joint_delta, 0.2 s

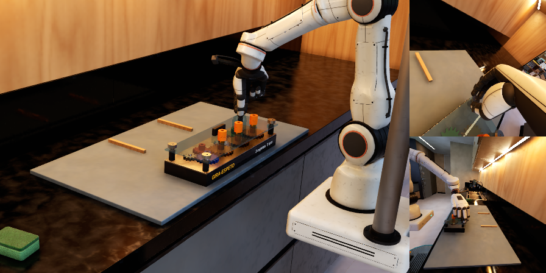R joints 11 0 121 -61 48 72, 555 -196 113, 4 -4 -100, 47 -88 5, 15, tips 20 48 176, 34 83 178, 9 86 178, -14 57 92, -30 55 83. Torso joints 526. Base. Camera -362 1471 736, 50 -79 -36, -83 -55 5

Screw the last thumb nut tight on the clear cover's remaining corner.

R458574414453716614485t505533487i497484493m499483492r500500496l501501496 B500500500
